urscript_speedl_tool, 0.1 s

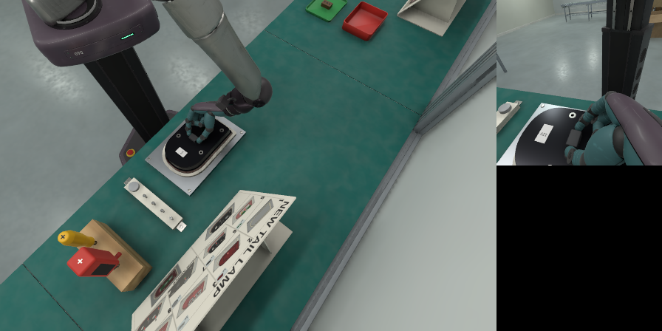R -162 686 384, -42 74 -53, -79 -2 61, 14, tips 16 27 124, 15 67 126, 6 45 63, -10 43 56, -22 42 51. Base. Camera 753, 0 92 39, 100 0 0

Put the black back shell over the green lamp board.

speedl(in_tool([0.000, 0.000, 0.000, 0.00, 0.00, 0.00]), a=5)
rq_move(181)
set_thumb([-0.009, -0.019, -0.001])
set_index([0.001, 0.010, -0.002])
set_middle([0.000, -0.030, 0.020])
set_ring([0.010, -0.020, 0.010])
set_little([0.010, -0.020, 0.020])
set_base([0.000, 0.000, 0.00])
